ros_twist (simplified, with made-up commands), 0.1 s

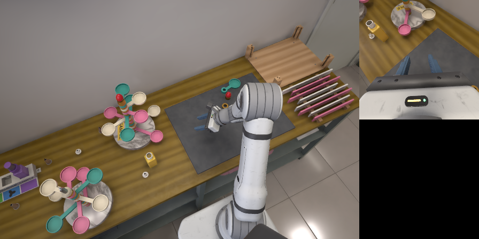R 524 -72 145, 46 54 -71, 77 -64 1, 48. Base. Camera 33 199 1193, 46 -17 -87, -42 -91 -5

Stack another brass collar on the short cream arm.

twist: {linear: {x: 0.039, y: -0.233, z: -0.031}, angular: {x: 0.02, y: -0.01, z: -0.24}}
gripper: {position: 0.048}
cmd_vel: {linear: {x: 0.000, y: 0.000}, angular: {z: 0.00}}
